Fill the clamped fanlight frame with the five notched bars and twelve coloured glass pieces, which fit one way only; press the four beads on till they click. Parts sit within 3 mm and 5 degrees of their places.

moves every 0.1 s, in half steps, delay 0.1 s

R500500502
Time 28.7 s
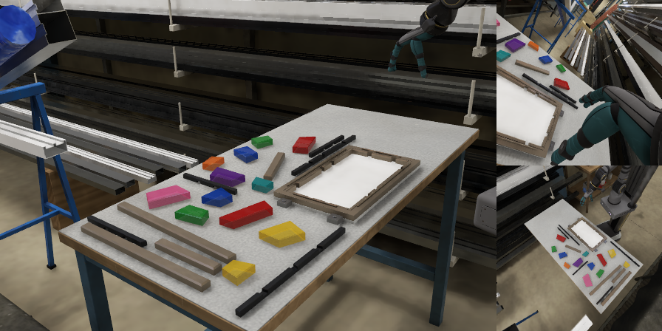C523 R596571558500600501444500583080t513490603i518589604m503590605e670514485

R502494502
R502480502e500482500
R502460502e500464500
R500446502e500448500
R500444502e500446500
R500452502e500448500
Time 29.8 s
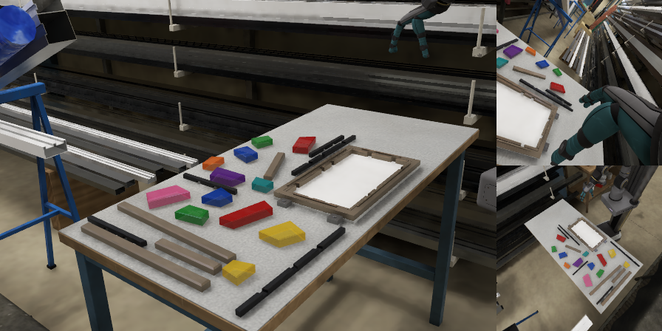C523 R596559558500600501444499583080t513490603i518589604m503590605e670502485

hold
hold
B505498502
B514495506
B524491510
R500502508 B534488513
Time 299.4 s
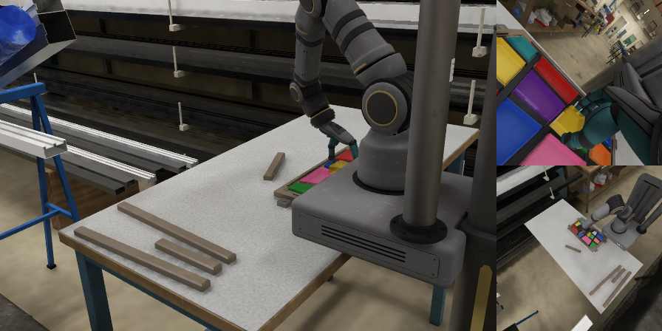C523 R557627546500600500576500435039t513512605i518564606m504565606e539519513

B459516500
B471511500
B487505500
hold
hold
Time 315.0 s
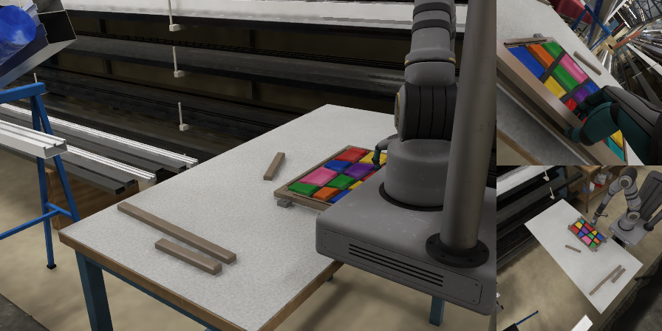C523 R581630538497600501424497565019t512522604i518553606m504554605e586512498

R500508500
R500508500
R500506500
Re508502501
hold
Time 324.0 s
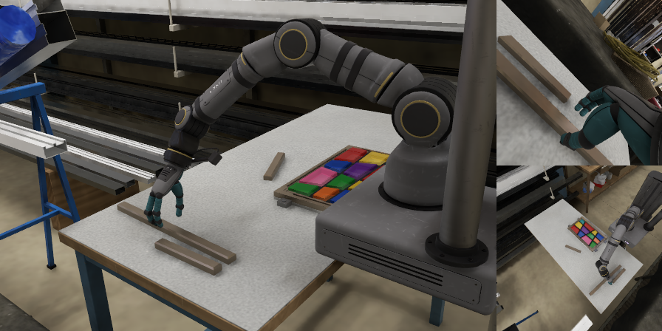C523 R451633497500600500433500426043t513511605i518567606m503567606e525540494

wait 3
R502498502
hold
hold
R504516503t500506500i500495500m500495500
R504530503
R504536503i500495500m500494500e497522514
R502528502t500505500i500494500m500494500
Rt500505500i500494500m500494500
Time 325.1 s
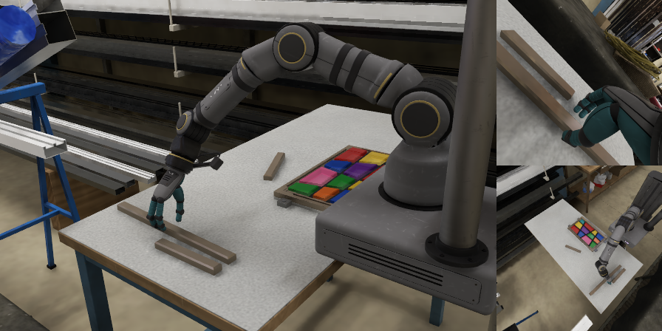C523 R452636498500600500433500426033t513516605i517562606m503562606e524543495

Rt500505500i500494500m500494500
Rt500505500i500494500m500497500
R502500500t500505500i500493500m500500499
Rt500503499i500497499m500498499
Rt500507498i500495498m500496499
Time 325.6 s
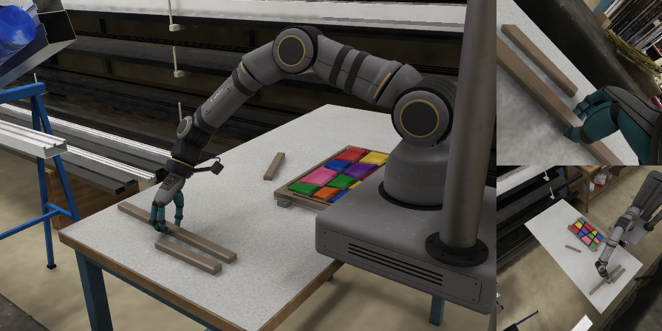C523 R452639498500600500433500426021t513522605i518555606m503556605e524544496

Rt501513496i500491497m500495499
Rt501514496m500495499
Rt501514496i499490497m500495498
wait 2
R500484500i500490497
R500466502
R503442505500502502500
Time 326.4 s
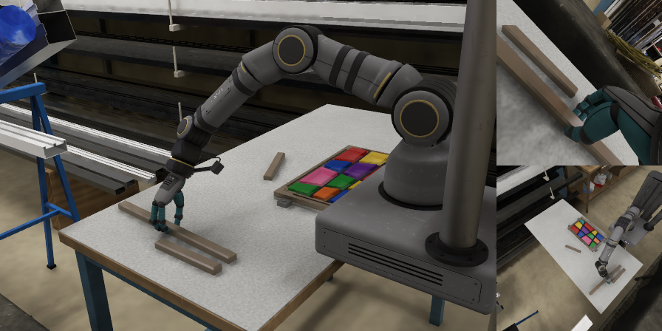C523 R452637498500600500433500426019t513523604i517554605m503555605e525543496

R510430510500506502500
R534432527500516500500
R559444546500526500500
R589466570500540500500
R610484586500552500500e579436523
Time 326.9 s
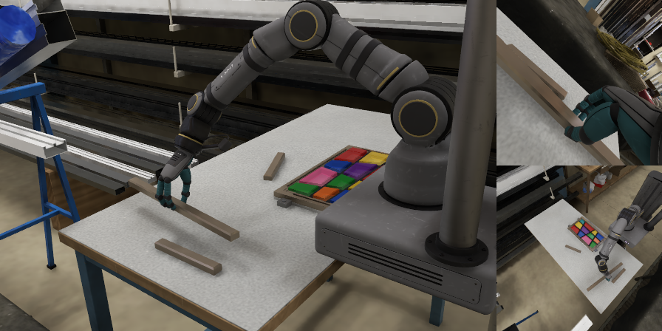C523 R458625503499600500426500433019t513523604i518554605m503555605e530533495

R624494597498558498500e583444526
R630498600498560498500
R632498600500560498500
R630500598500562500500
R630500600500562500500
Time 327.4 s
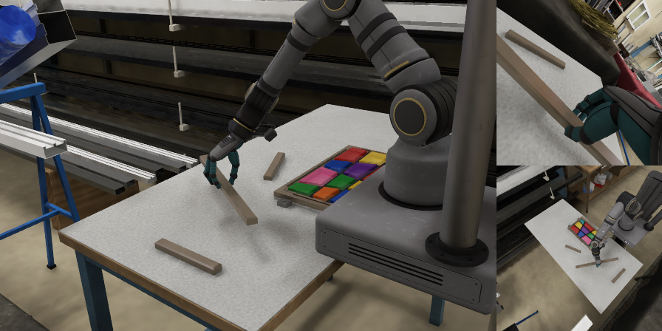C523 R487624526499600500403500475019t513523604i518554605m503555605e550519500

R630500600498562500500
R630500600500560498500
R630500598500560498500e555488510
R630498600500560498500
R630500600500560500500
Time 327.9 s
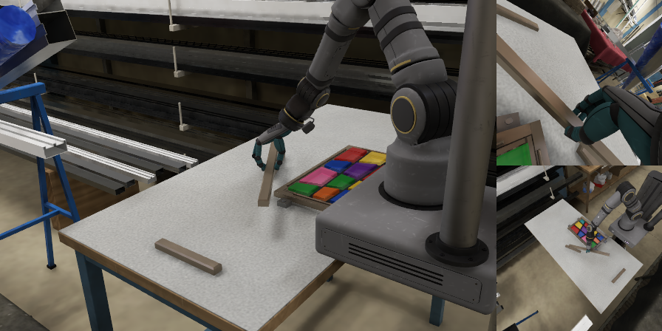C523 R512624545500600500401500517019t513523604i518554605m503555605e560516501

R628498600500560500500
R623500594500558500500
R606502583500550498500
R583506565500540498500
R553512543500526498500
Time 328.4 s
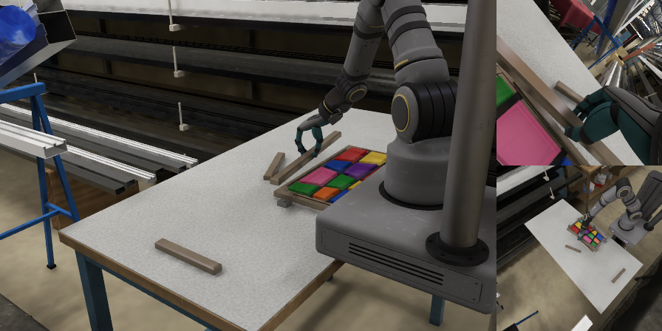C523 R538624565500600500417500556019t513523604i518554605m503555605e569516505

R526516521500514500500
R509512508
R502506502
hold
hold
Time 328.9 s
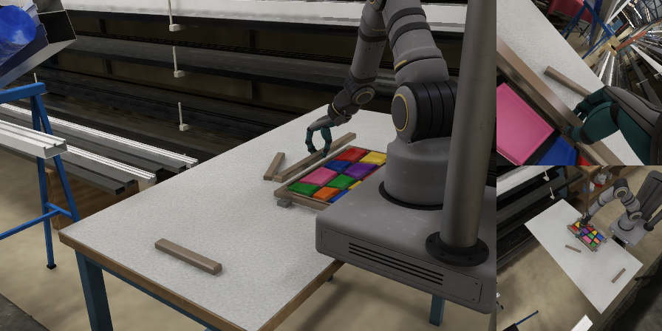C523 R543627569500600500422500563019t513523604i518554605m503555605e570518507

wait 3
R498500500
hold
hold
R498498500
hold
hold
R501512496
R501524496502502500500
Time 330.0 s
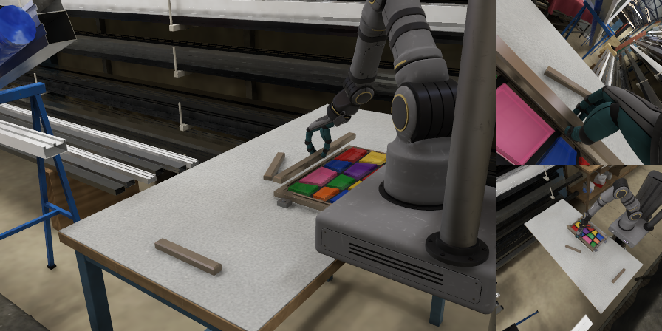C523 R543627569500600500422500563019t513523604i518554605m503555605e570518507

R503528496
R502520498
R500512500
hold
R500502500
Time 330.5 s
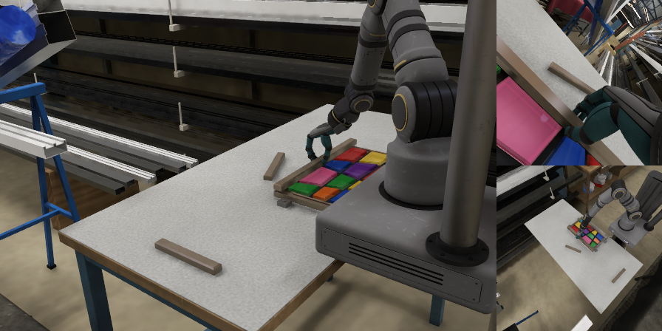C523 R543631568500600501423499563019t513523604i518554605m503555605e571520510

R500500500
hold
hold
R500500500t501507498i500495498m500497499
Rt499500500i500499500m500499500
R500494500t500499500i500501500m500501500
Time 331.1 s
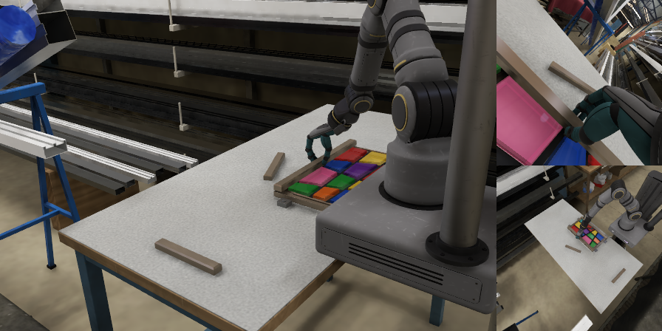C523 R543632568500600501423499563020t513522605i518555605m503555605e571521510

R500486500t500499500i500502500m500502500
R500478500t500499500i500502500m500503500
R500478500t500498500i500503500m500503500
R498484500i500504500m500503500
hold
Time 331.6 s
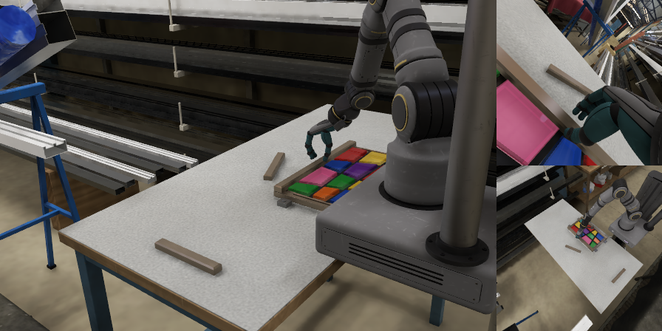C523 R543628568500600501423499563026t512519605i518559606m503559605e571518508

hold
hold
R502500502t500504500i500496500m501497500
R504502503498500500500t500506500i500494500m501495500
R504504503t500506500i500494500m500495500
R502504502t500505500i500494500m500495500
